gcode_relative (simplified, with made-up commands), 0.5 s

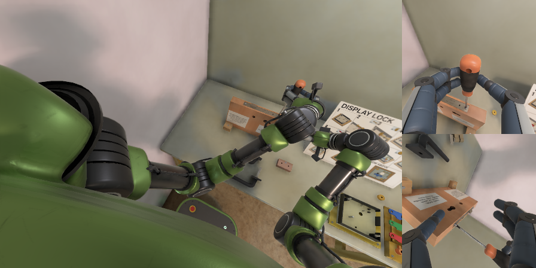R 546 -138 233, 6 91 -41, -47 39 79, 90, tips 0 -54 145, 12 53 147, -12 53 146. L 631 -89 368, 89 30 -34, 31 -95 -2, 25, tips 0 21 144, 12 -21 146, -12 -21 146. Base. Camera 89 28 825, 43 22 -88, 46 -89 0

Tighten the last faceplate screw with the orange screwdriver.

T1 G91 G1 X0.3 Y0.5 Z-0.1 A0.0 B0.0 C0.0 S89.5
T2 G91 G1 X1.9 Y5.1 Z-0.7 A0.2 B0.2 C-41.5 S10.0
